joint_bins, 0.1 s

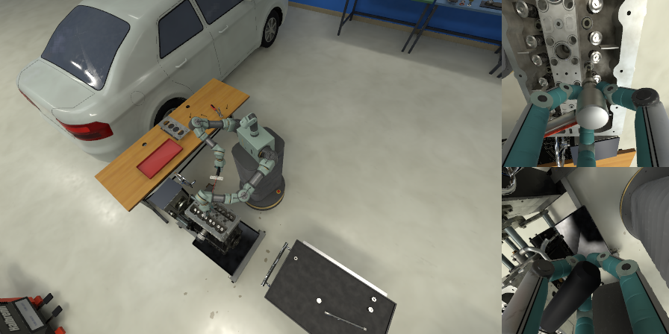R joints 125 18 -125 137 104 -67 -4, 371 -89 933, 22 -2 -98, -69 70 -17, 2, tips 0 -7 145, 9 5 146, -9 4 146. L joints 85 19 -59 61 115 -137 -50, 661 191 996, 16 5 -99, 71 69 14, 15, tips 0 24 145, 10 -5 145, -10 -3 146. Torso joints 320. Base. Camera 608 860 2515, -25 -43 -87, -78 62 -9

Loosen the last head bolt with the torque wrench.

128 123 130 129 127 130 139 0 128 127 129 128 128 128 128 128 128 128 128 128 128 128 127 125 47 128 128 128 128 128 128 128 128 128 128 128 128 128
